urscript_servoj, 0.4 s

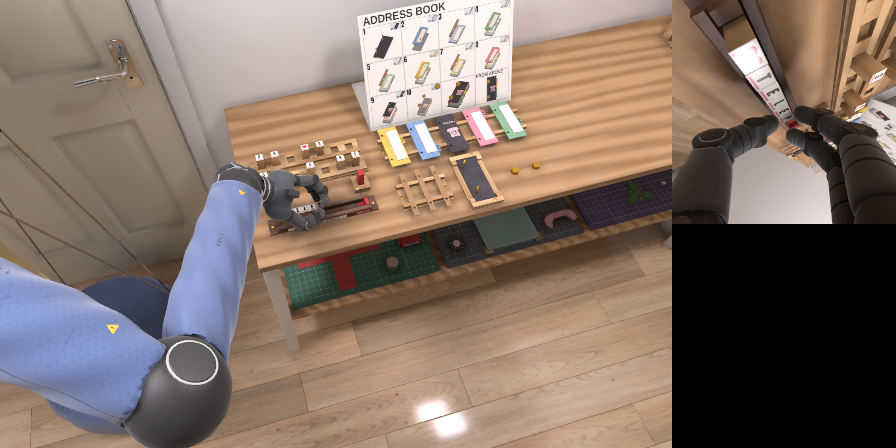R joints 66 35 -109 108 -23 -58 65, 751 -46 63, 65 13 -75, 27 88 39, 13, tips 0 -18 176, 15 21 178, -15 14 176. Torso joints 908. Base. Camera 667 -684 1067, 10 50 -86, 98 -22 -2
servoj([1.1598, 0.6039, -1.9029, 1.8825, -0.4005, -1.0209, 1.1307])
rq_move(233)
set_thumb([0.000, -0.018, 0.176])
set_index([0.015, 0.021, 0.178])
set_middle([-0.015, 0.014, 0.176])
set_torso([0.908])
set_base([0.000, 0.000, 0.0000])

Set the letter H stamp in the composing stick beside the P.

servoj([1.1258, 0.5393, -1.7705, 1.9202, -0.7102, -1.1182, 1.3371])
rq_move(209)
set_thumb([0.000, -0.026, 0.176])
set_index([0.015, 0.024, 0.178])
set_middle([-0.015, 0.024, 0.178])
